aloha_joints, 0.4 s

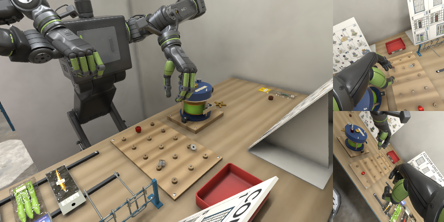R joints 135 62 -110 131 -87 65 -133, 386 -174 233, 0 0 -100, 91 42 0, 13, tips 18 27 106, 18 67 108, 6 43 74, -10 40 66, -22 39 60. L joints 109 24 -103 96 74 -64 93, 545 -1 171, -3 -31 -95, -99 -12 7, 24, tips 15 -27 124, 24 -67 125, 7 -67 125, -10 -41 66, -22 -39 60. Torso joints 357. Base. Camera 919 -343 408, -67 55 -49, 66 75 -7
[1.900, 0.413, -1.789, 1.679, 1.298, -1.109, 1.617, 0.25, 0.015, -0.027, 0.124, 0.024, -0.067, 0.125, 0.007, -0.067, 0.125, -0.010, -0.041, 0.066, -0.022, -0.039, 0.060, 2.360, 1.082, -1.921, 2.291, -1.521, 1.139, -2.328, 0.14, 0.018, 0.027, 0.106, 0.018, 0.067, 0.108, 0.006, 0.043, 0.074, -0.010, 0.040, 0.066, -0.022, 0.039, 0.060, 0.357, 0.000, 0.000, 0.000]

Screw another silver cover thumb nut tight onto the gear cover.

[1.743, 0.192, -1.836, 1.547, 1.060, -1.167, 2.168, 0.25, 0.016, -0.028, 0.124, 0.024, -0.066, 0.125, 0.006, -0.066, 0.125, -0.010, -0.041, 0.066, -0.022, -0.039, 0.060, 2.361, 1.080, -1.920, 2.293, -1.521, 1.141, -2.324, 0.14, 0.018, 0.026, 0.106, 0.017, 0.068, 0.108, 0.006, 0.044, 0.074, -0.010, 0.040, 0.066, -0.021, 0.039, 0.059, 0.358, 0.000, 0.000, 0.000]
